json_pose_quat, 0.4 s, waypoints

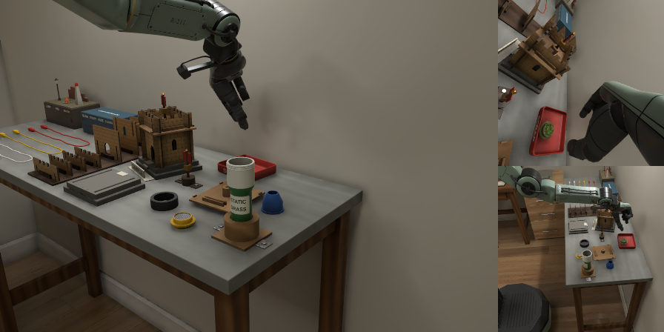R 835 58 146, 30 -22 -93, 60 80 0, 32, tips 19 21 148, 19 92 150, 8 52 89, -13 48 79. Base. Camera 34 -608 405, 74 58 -34, 62 -79 -1
{"arm": {"position": [0.835, 0.058, 0.146], "rotation": [0.182, 0.308, 0.932, -0.060], "gripper": 0.032, "thumb": [0.019, 0.021, 0.148], "index": [0.019, 0.092, 0.150], "middle": [0.008, 0.052, 0.089], "ring": [-0.013, 0.048, 0.079]}, "base": [0.000, 0.000, 0.000]}

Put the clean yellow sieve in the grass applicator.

{"arm": {"position": [0.687, 0.017, 0.101], "rotation": [0.176, 0.272, 0.945, -0.051], "thumb": [0.019, 0.020, 0.148]}}
